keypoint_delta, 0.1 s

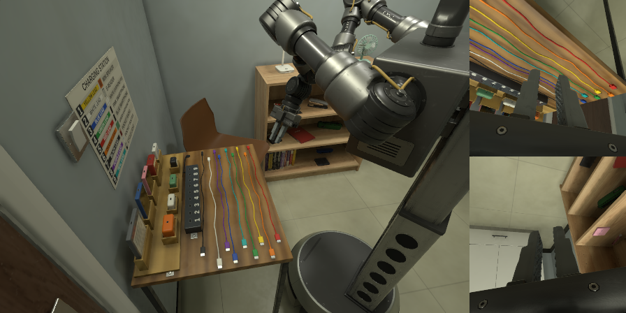R 532 555 1085, 40 86 30, -61 0 79, 15. L 140 554 779, -40 87 -31, 61 0 -79, 20. Base. Camera 728, -3 63 77, 100 4 0

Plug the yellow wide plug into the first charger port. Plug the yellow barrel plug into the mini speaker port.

R501500499500500500500499501 L501499499500501501500501501 B554500500
